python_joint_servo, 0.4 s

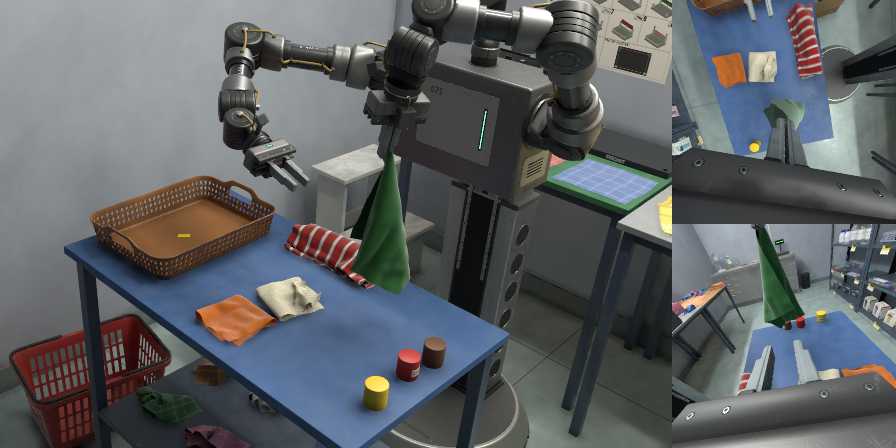R joints 103 52 -120 108 1 34 -101, 519 -131 254, 1 95 -30, 100 -1 0, 28. L joints 136 15 -112 87 -70 51 51, 515 94 402, -4 -21 -98, -91 42 -5, 2. Torso joints 703. Base. Camera 1591 918 947, -67 -58 -47, -68 73 7
right.servo_j([1.790, 0.913, -2.091, 1.885, 0.009, 0.596, -1.762])
right.gripper.move(0.028)
left.servo_j([2.375, 0.258, -1.953, 1.516, -1.229, 0.881, 0.892])
left.gripper.move(0.002)
torso.move(0.703)
base.move(0.000, 0.000, 0.000)

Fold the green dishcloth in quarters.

left.gripper.move(0.000)
